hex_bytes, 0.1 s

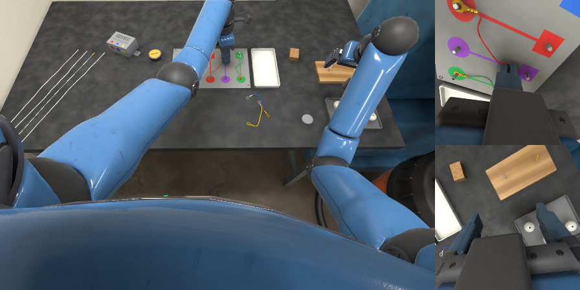R 391 497 480, 16 86 49, 95 0 -31, 94. L 33 612 629, 9 99 -3, -21 5 98, 3. Camera 642, 0 92 40, 100 0 0

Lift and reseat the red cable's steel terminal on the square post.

80080180080080080000082D84C7FB7EC7F26D9FFC
